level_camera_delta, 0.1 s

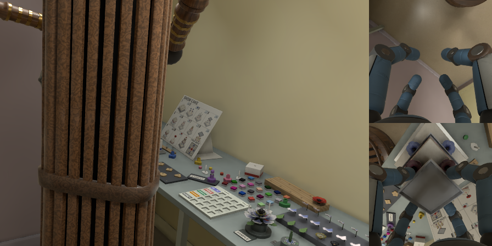R -188 452 2017, 0 100 0, 83 0 55, 83, tips 0 -51 178, 51 0 178, 0 52 178, -51 0 178. L -535 363 1720, 0 100 0, 56 0 -83, 60, tips 0 40 179, 40 0 179, 0 -40 179, -39 0 179. Base. Camera 709, 3 25 97, 99 -10 0

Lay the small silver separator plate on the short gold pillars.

R501506499500500500485t500514495i480500493m500479494r520500494 L500500500500500500501t500500500i500500500m500499500r499500500 B500500500
